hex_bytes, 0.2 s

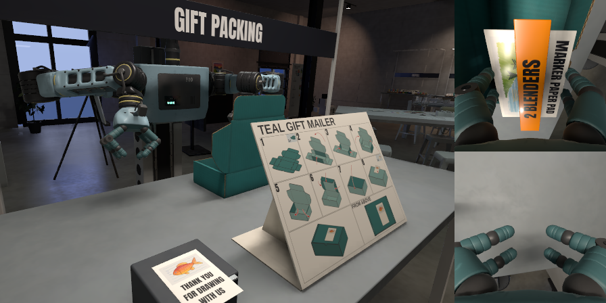R -235 218 689, 9 93 -37, -80 -16 -59, 38, tips 19 -27 111, 19 27 111, -19 27 111, -19 -27 111. L 72 240 942, 0 100 1, -72 -1 69, 99, tips 19 57 132, 19 -58 132, -19 -58 132, -19 57 132. Base. Camera 349, 1 26 97, 100 -3 0

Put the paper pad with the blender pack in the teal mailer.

8439458387A48298F3A8980080080080080080080080080080080080092C7CA80080E7F58AD3F8800800800800800800800800800800800800800800800
